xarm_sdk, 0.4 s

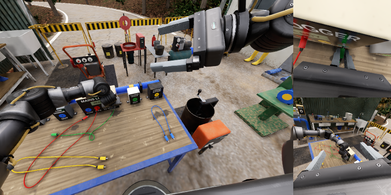R 390 -77 546, 41 87 -28, 87 -29 39, 110. L 650 162 61, 49 9 -87, 17 -98 0, 14. Base. Head -7 45. Camera 131 -11 640, 70 -9 -71, -13 -99 0
right.set_servo_cartesian([389.8, -77.1, 545.9, 125.4, -61.4, 122.5])
right.set_gripper_position(850)
left.set_servo_cartesian([649.5, 161.9, 60.5, -179.7, -29.7, 9.9])
left.set_gripper_position(106)
base.move(0.0, 0.0, 0.0)
head.move(-7.3, 45.1)

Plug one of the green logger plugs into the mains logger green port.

right.set_servo_cartesian([389.8, -76.8, 546.0, 125.4, -61.4, 122.5])
left.set_servo_cartesian([664.2, 163.9, 61.6, -179.9, -30.2, 10.1])
left.set_gripper_position(3)
